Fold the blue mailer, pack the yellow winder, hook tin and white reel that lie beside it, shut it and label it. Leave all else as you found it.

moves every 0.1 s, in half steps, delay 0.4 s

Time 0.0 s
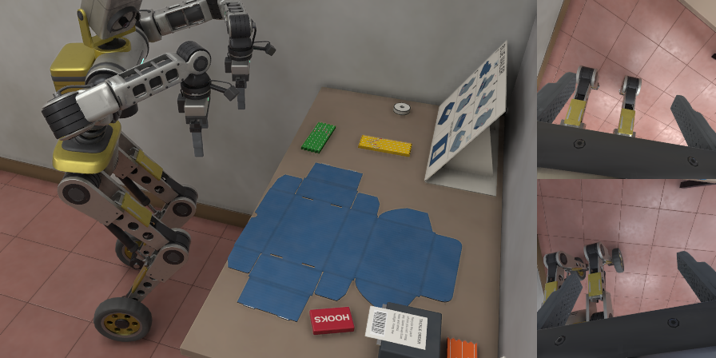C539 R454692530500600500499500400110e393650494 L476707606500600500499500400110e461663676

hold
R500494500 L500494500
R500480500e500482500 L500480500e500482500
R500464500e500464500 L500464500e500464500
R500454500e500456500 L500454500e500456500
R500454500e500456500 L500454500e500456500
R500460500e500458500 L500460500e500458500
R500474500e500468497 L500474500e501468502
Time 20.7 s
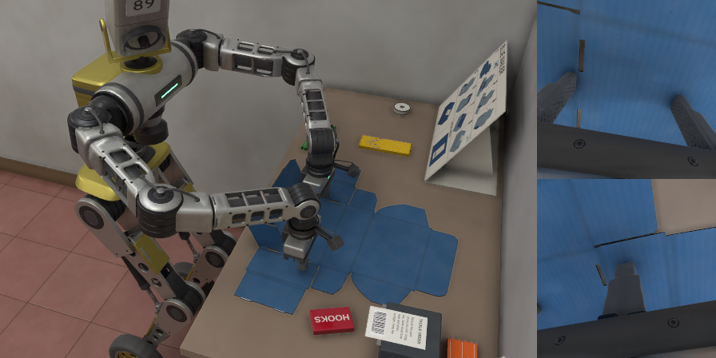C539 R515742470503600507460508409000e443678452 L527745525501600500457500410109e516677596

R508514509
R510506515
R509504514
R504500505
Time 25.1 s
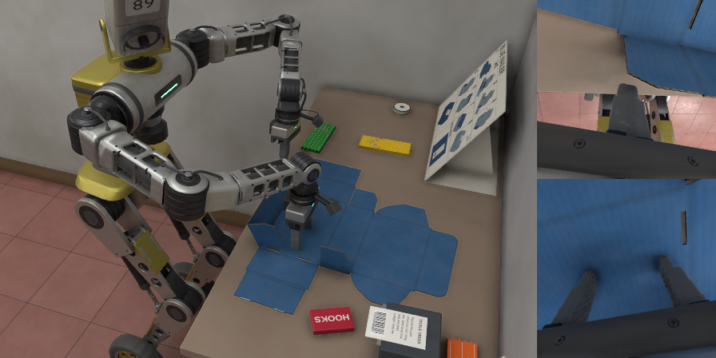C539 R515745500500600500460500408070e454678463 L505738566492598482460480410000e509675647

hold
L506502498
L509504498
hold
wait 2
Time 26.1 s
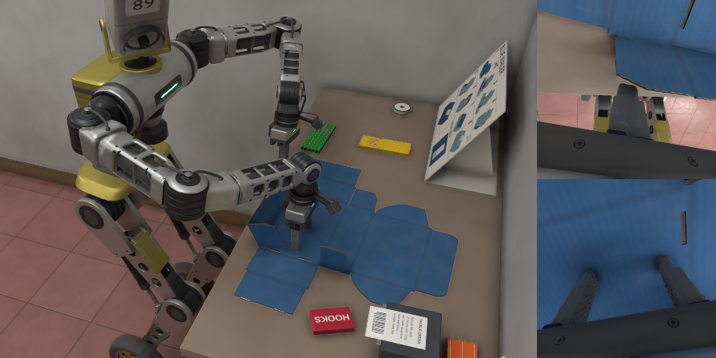C539 R515745500500600500460500408070e454678463 L505738564492598481461479410000e510675646

L542494444e520496445
L526498437
L507508432
L489518434
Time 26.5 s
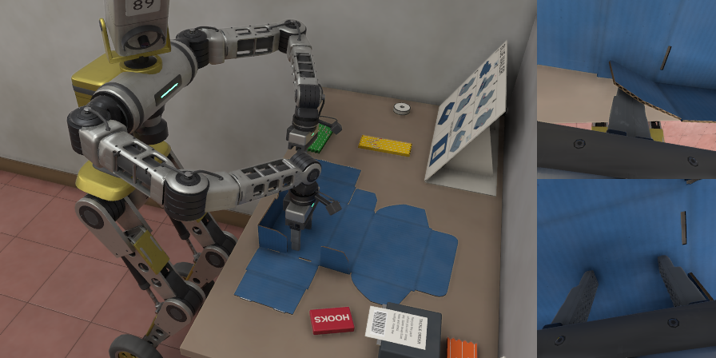C539 R515745500500600500460500408070e454678463 L518737556492598481461479410000e513675639

L476526445
L467528457
L464528472
L466524484
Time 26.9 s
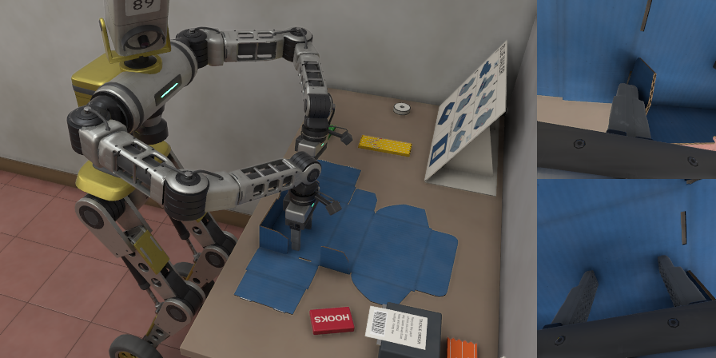C539 R515745500500600500460500408070e454678463 L521737543492598481461480410000e517675625

L479516494
L502506499
L544500503504498499500e502488496
L585496506509498498500
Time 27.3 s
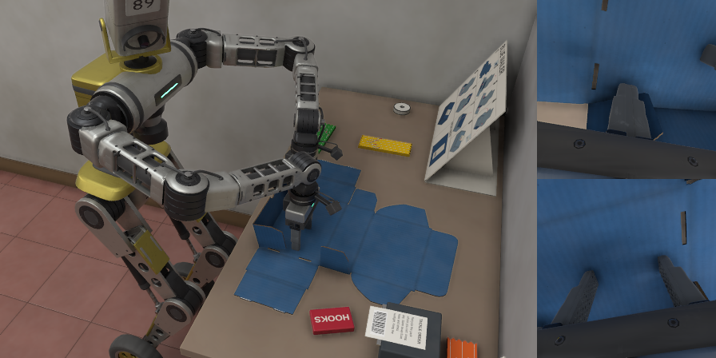C539 R515745500500600500460500408070e454678463 L514742535492598481461480410000e518678616

L602496507510500497500
L600498511510502497500
L596500525510500497500
L593502538509500495500
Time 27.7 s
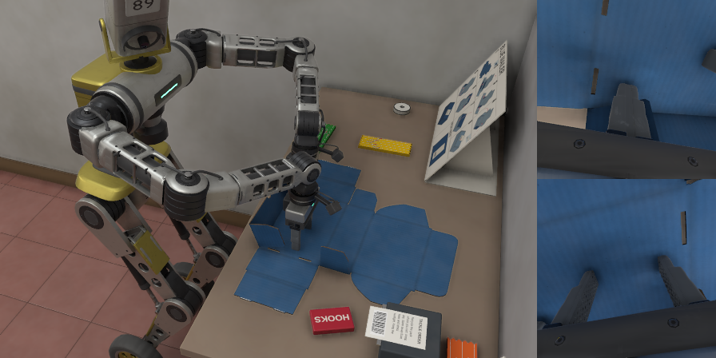C539 R515745500501600500460500408070e454678463 L518743535493598483461482410000e518678615

L589504546509500495500
L591504547511500494500e501492489
L591510539512500495500e499496470
L584516527510500497500e496506457
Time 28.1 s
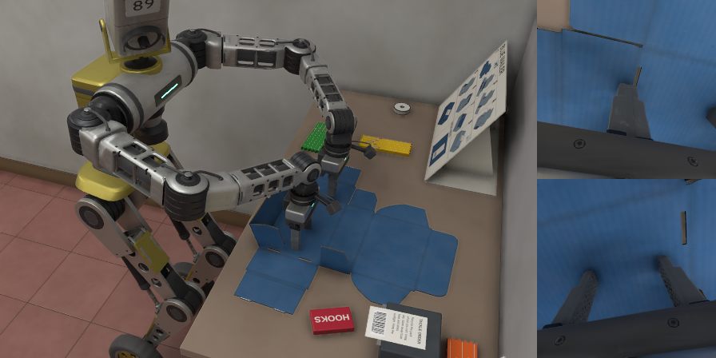C539 R515745500500600500460500408070e454678463 L539742539496599491461490409000e518677611

L550522511506500498500
L516520497
L500514487
L496508483
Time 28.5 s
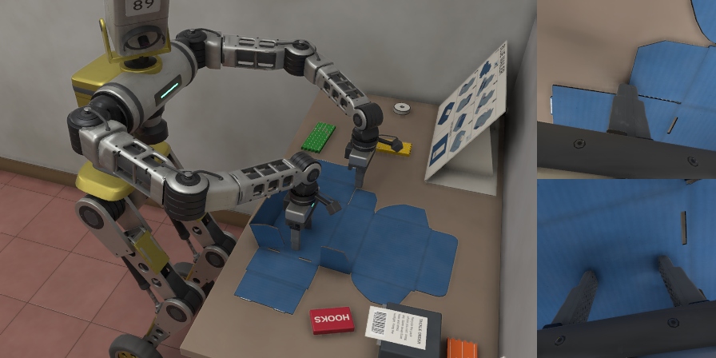C539 R515745500500600500460500408070e454678463 L559743548499600498460498408000e518676608

L499504486
L499500493
L499486493
L498472488
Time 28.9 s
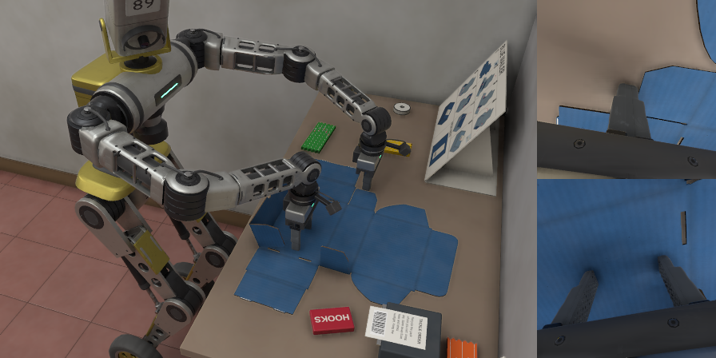C539 R515745500501600500460500408070e454678463 L562746548500600500460500408000e517678602

L496462483
L493458475
L489458465
L484462456
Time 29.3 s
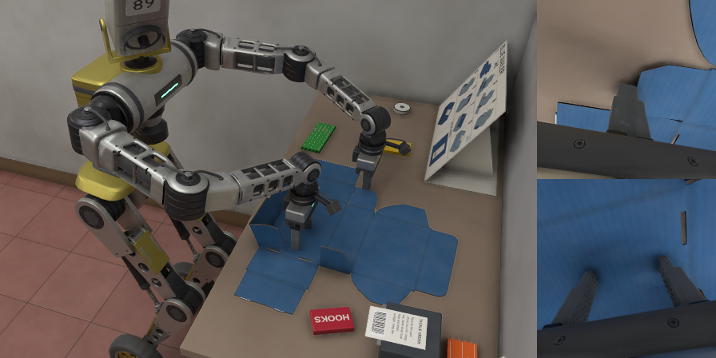C539 R515745500500600500460500408070e454678463 L562744547500600500460500408000e517677602

L481470446
L478480438e492486462
L476494437493500504500e492494465
L479502440488500505500e493500472
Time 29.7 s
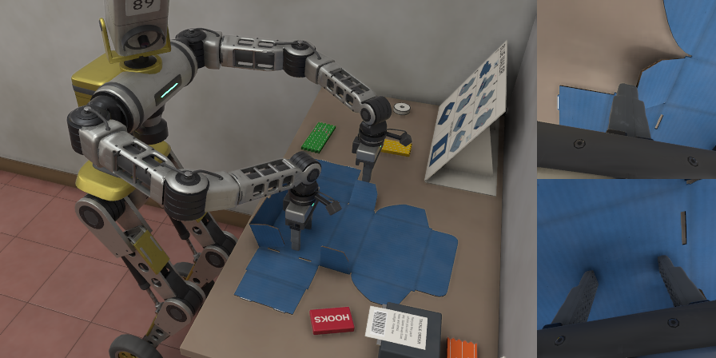C539 R515745500501600500460500408070e454678463 L560733543500600501460501408000e517673600

L479516442485500507500
L480528444485500507500
L482540450487500506500
L486548457491500505500
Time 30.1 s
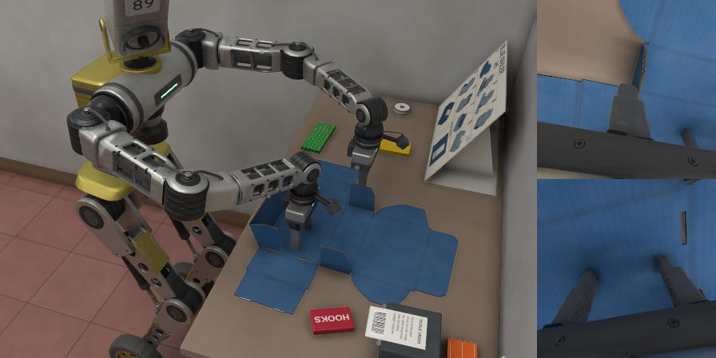C539 R515745500501600500460500408070e454678463 L555729530499600497460497408000e516670592

L490552469
L493550479498500501500
L500532490
L503512497
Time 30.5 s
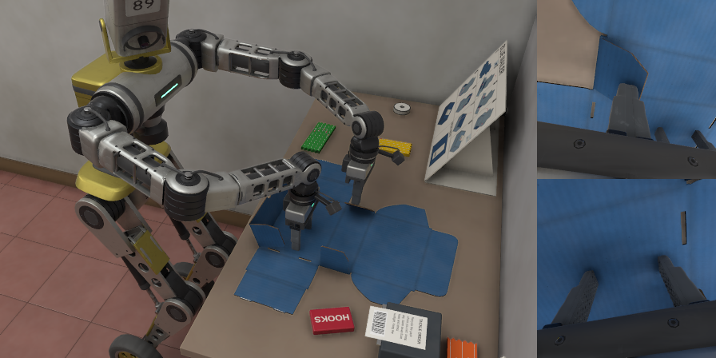C539 R515745500501600500460500408070e454678463 L550735519494599487461486409000e514674587

hold
hold
hold
hold
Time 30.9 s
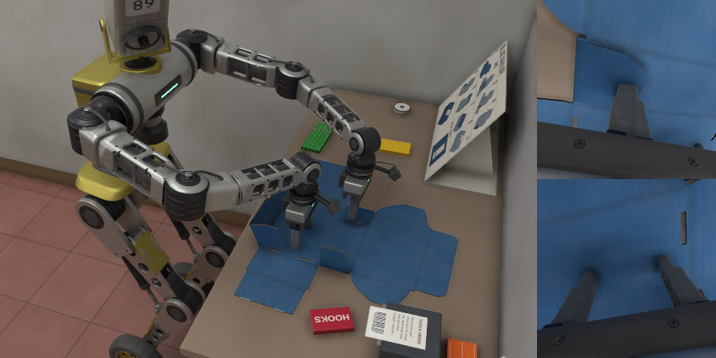C539 R515745500500600500460500408070e454678463 L548743516494599486461484409000e512680582

L502506499
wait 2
L509462514
L514424527500496500500
L517428530504472499500e515452540
L512458524507444499500
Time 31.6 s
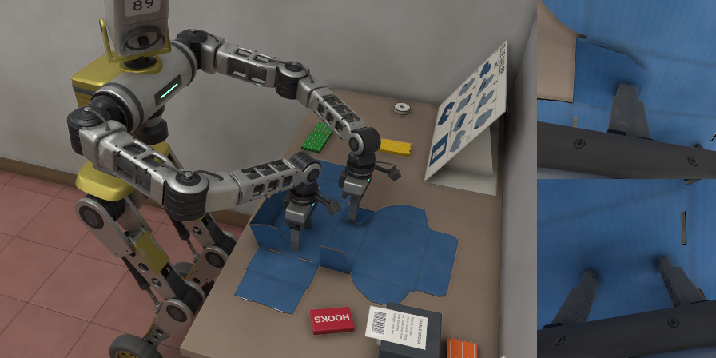C539 R515745500501600500460500408070e454678463 L548743516494599486461484409000e512680582

L512476518510426500500
L510482515511418501540
L509484514511414504540
L510486515511414504540
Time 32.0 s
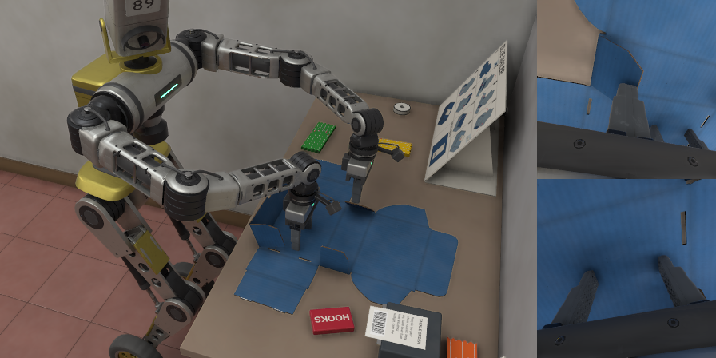C539 R515745500501600500460500408070e454678463 L550731520496599486469486406000e515673588

L511488517511414507540e494486487
L510492518509414508540e496486485
L509498521509414508532e497494490
L509506521508420509500e498504494
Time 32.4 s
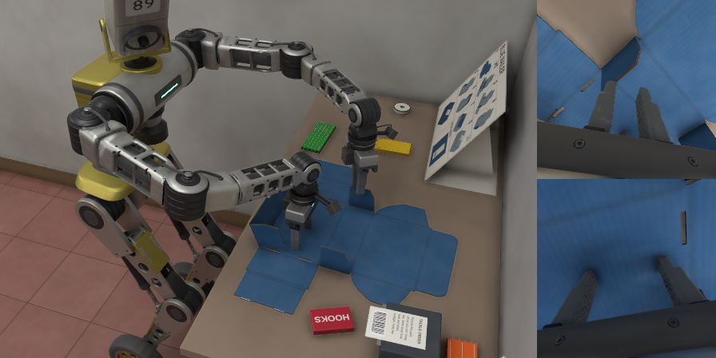C539 R515745500501600500460500408070e454678463 L552725524502600493528493404039e515669590

L503528510504452507500e499512498
L500548500501484502500
L499554496
L502546496
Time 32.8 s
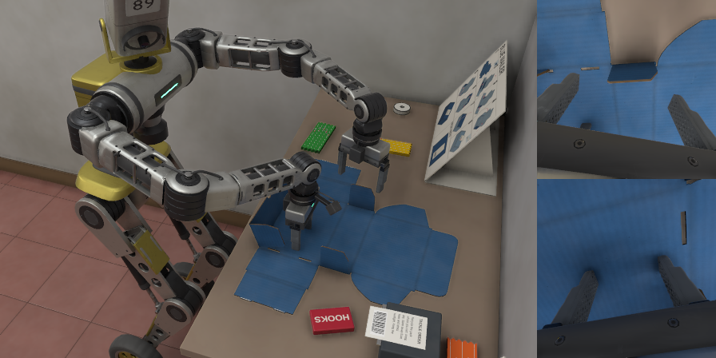C539 R515745500501600500460500408070e454678463 L553723528498600501581502441110e514667587

L502534496
L500522497
hold
hold
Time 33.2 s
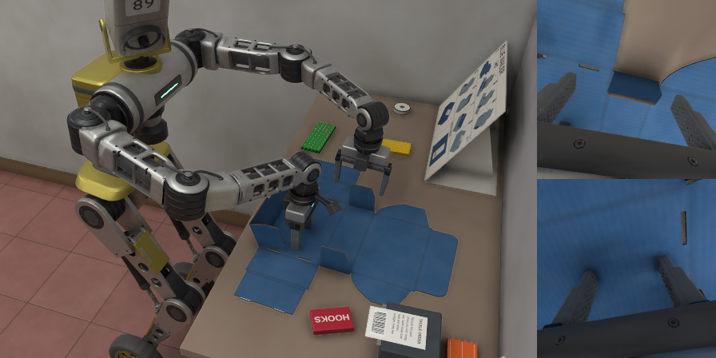C539 R515745500500600500460500408070e454678463 L553731530496600502592505461110e514670587

L504504499
hold
L502504499
L494500502
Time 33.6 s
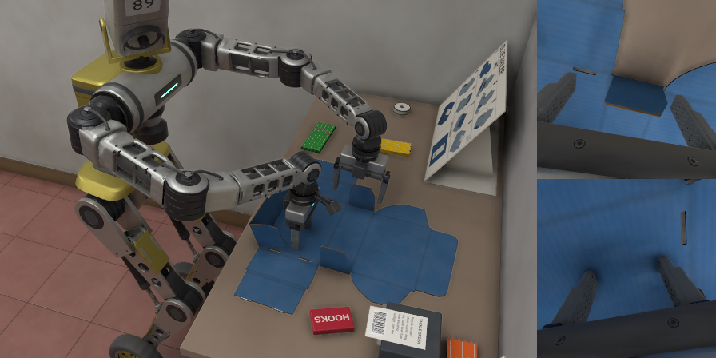C539 R515745500501600500460500408070e454678463 L553735529496600502592505460110e514673586

L484494506
L479482509500500503500
L475472510502500506500
L465470514504500507500
L457474517505500512500
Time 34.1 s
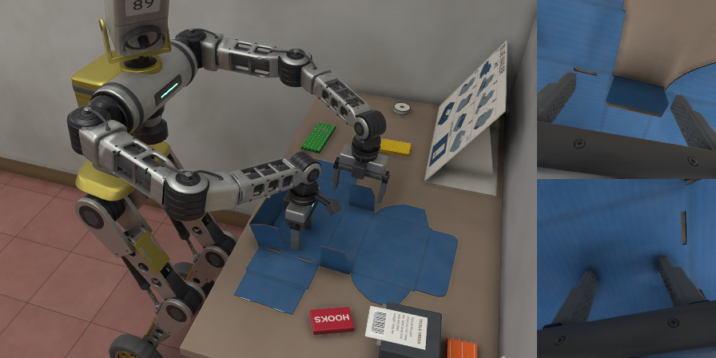C539 R515745500500600500460500408070e454678463 L552735530496600502592505460110e514673587

L454482520506500513500
L450490521506500513500e505488525
L448502522506500513500
L451510522
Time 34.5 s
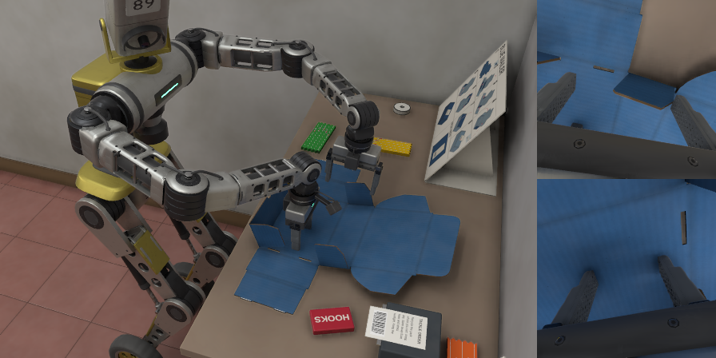C539 R515745500500600500460500408070e454678463 L547729532495600502592506461110e516669594

L455520521
L463528518
R499532498 L472540513500500497500
L479548509495500488500
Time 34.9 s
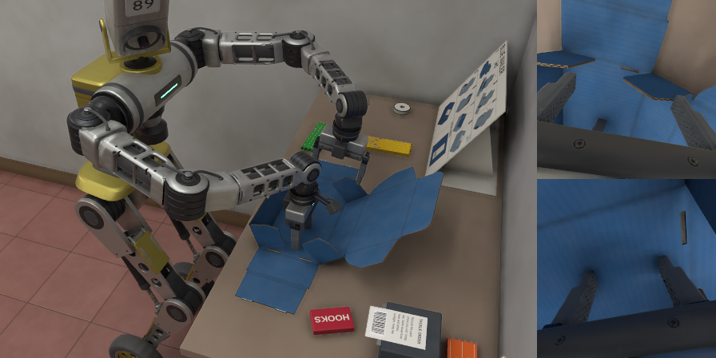C539 R515745500500600500460500408070e454678463 L537723536490599504591511461110e517666601

L486546509496502493500
L494542505501502502496
L501546502503502503500
L507546499503500500476
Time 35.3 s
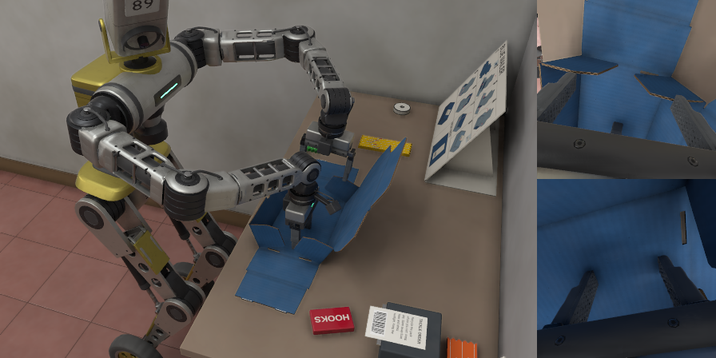C539 R515745500501600500460500408070e454678463 L531723539492600503592509461109e518665608

L507548499
R499524498
R499486498 L504540502502502506500
R499438498501502502460
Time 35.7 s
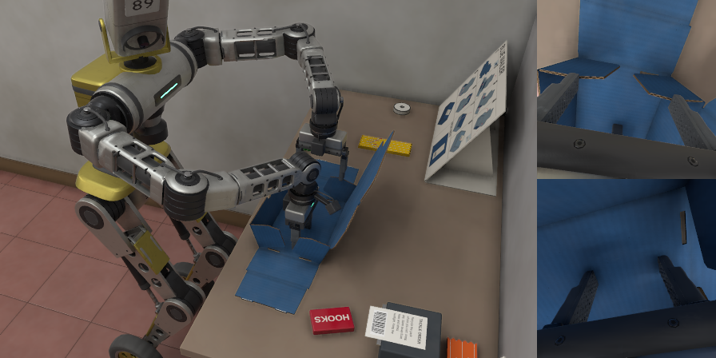C539 R515745500501600500460500408070e454678463 L529725539500600499592499461104e518666610

R503398495502502499460
R499398486501500502460
R483426457500500503470
R469458427
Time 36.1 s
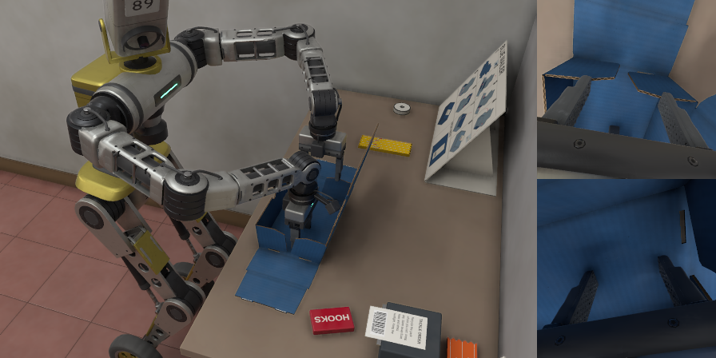C539 R514744500500600500460500408071e454678463 L530726539503600498592496461078e518666610

R461486408 L501540504505500509500
R458502402
R463518401
R467530400
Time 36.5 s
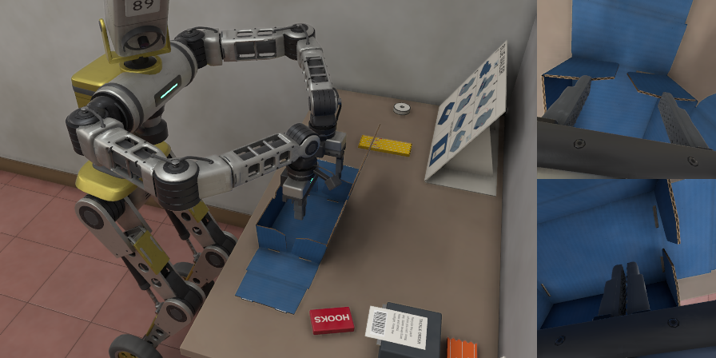C539 R512723496500600500460500408000e451668459 L530726539504600498592496460078e518666611

R470538400500498500500
R471542402
R474544402e457508479
R476546408
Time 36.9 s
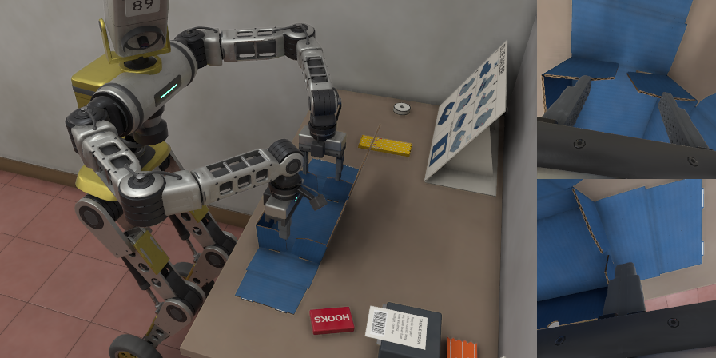C539 R502722475501600500459500409000e436668447 L530726538504600498592496461078e518666611

R484556433
R491566461
R498554478
R501534489 L501540504
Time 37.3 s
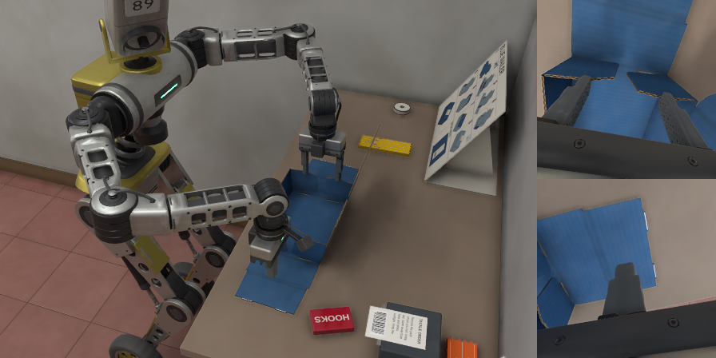C539 R496729456501600500460500408000e424671441 L530726538504600498592496460078e518666611

R503518495
hold
hold
hold
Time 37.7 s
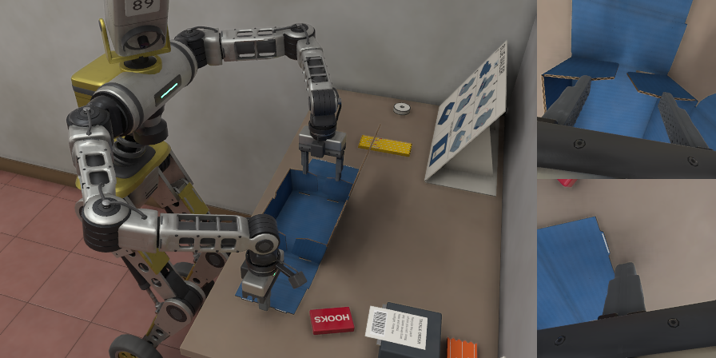C539 R492742443501600500460500408000e421675440 L530726538504600498592496460078e518666611

hold
hold
hold
R506504501
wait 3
